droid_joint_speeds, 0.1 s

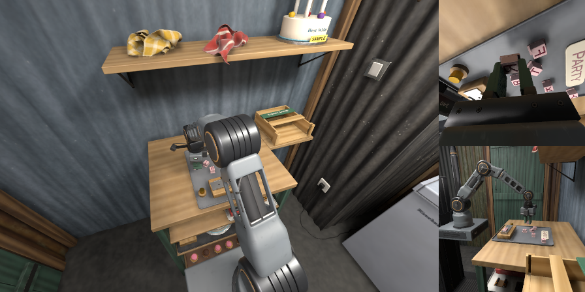R joints -6 35 93 0 52 -68, 554 51 923, 1 1 -100, 96 -27 1, 23. Torso joints 489. Base. Camera 18 138 1523, 69 -25 -67, -34 -94 0

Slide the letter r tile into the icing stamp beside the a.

[0.05, -0.15, 0.20, -0.02, -0.04, 2.00, 0.89, 0.000, 0.000, 0.000, 0.00]
